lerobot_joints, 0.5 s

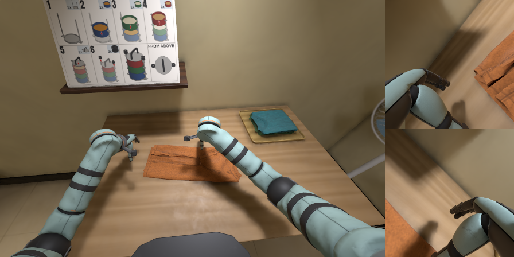R joints 41 17 -33 92 38 -102 82, 548 -93 862, 0 1 -100, 99 -11 0, 81, tips 13 -11 103, 18 89 104, 3 90 105. L joints 24 23 -12 104 46 -95 45, 517 216 858, 0 0 -100, -99 11 0, 81, tips 12 10 103, 17 -87 105, 3 -90 105. Torso joints 277. Base. Head -5 42. Camera 122 -9 1404, 68 -6 -73, -9 -100 1
{"right_j1.pos": 40.6, "right_j2.pos": 17.2, "right_j3.pos": -33.4, "right_j4.pos": 91.5, "right_j5.pos": 38.2, "right_j6.pos": -102.3, "right_j7.pos": 81.8, "right_grip.pos": 100, "right_thumb_x.pos": 12.8, "right_thumb_y.pos": -10.7, "right_thumb_z.pos": 103.2, "right_index_x.pos": 17.7, "right_index_y.pos": 89.4, "right_index_z.pos": 104.0, "right_middle_x.pos": 3.5, "right_middle_y.pos": 89.5, "right_middle_z.pos": 105.1, "left_j1.pos": 23.7, "left_j2.pos": 23.0, "left_j3.pos": -11.7, "left_j4.pos": 103.9, "left_j5.pos": 46.0, "left_j6.pos": -94.8, "left_j7.pos": 45.5, "left_grip.pos": 100, "left_thumb_x.pos": 12.5, "left_thumb_y.pos": 10.5, "left_thumb_z.pos": 103.2, "left_index_x.pos": 17.4, "left_index_y.pos": -87.2, "left_index_z.pos": 104.8, "left_middle_x.pos": 3.4, "left_middle_y.pos": -89.8, "left_middle_z.pos": 105.3, "t1.pos": 276.6, "forward.pos": 0.0, "left.pos": 0.0, "turn_left.pos": 0.0, "pan.pos": -5.0, "tilt.pos": 42.0}

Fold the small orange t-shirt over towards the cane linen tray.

{"right_j1.pos": 41.0, "right_j2.pos": 16.8, "right_j3.pos": -33.6, "right_j4.pos": 91.0, "right_j5.pos": 38.0, "right_j6.pos": -102.2, "right_j7.pos": 81.8, "right_grip.pos": 100, "right_thumb_x.pos": 12.6, "right_thumb_y.pos": -10.5, "right_thumb_z.pos": 103.1, "right_index_x.pos": 17.7, "right_index_y.pos": 89.8, "right_index_z.pos": 104.8, "right_middle_x.pos": 3.1, "right_middle_y.pos": 89.7, "right_middle_z.pos": 104.9, "left_j1.pos": 23.7, "left_j2.pos": 23.3, "left_j3.pos": -11.5, "left_j4.pos": 103.5, "left_j5.pos": 46.3, "left_j6.pos": -94.3, "left_j7.pos": 45.0, "left_grip.pos": 100, "left_thumb_x.pos": 12.5, "left_thumb_y.pos": 9.8, "left_thumb_z.pos": 103.5, "left_index_x.pos": 17.4, "left_index_y.pos": -89.5, "left_index_z.pos": 103.9, "left_middle_x.pos": 3.0, "left_middle_y.pos": -89.7, "left_middle_z.pos": 105.4, "t1.pos": 276.6, "forward.pos": -0.2, "left.pos": -0.5, "turn_left.pos": 0.0, "pan.pos": -5.0, "tilt.pos": 42.0}
